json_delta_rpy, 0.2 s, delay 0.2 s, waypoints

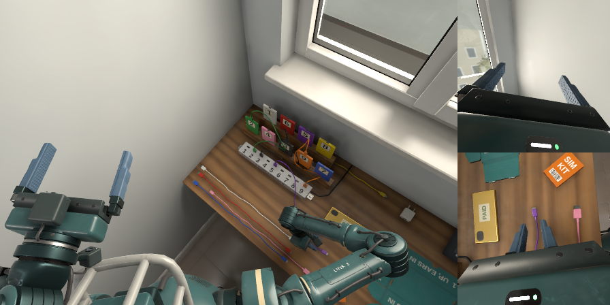R 207 -424 54, -37 -43 -83, -75 66 0, 28. L 323 -1 802, 97 -20 -11, 22 95 21, 110. Base. Camera 120 -249 1142, 43 8 -90, -13 -98 -15

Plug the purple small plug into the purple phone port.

{"right": {"position": {"x": -25.1, "y": -23.2, "z": -33.7}, "rotation": {"roll": 0.1, "pitch": -0.3, "yaw": 0.5}, "grip": 0.27}, "left": {"position": {"x": 0.2, "y": -0.2, "z": -0.5}}, "base": {"forward": 0.1, "left": 0.1, "turn_left": 0.0}}
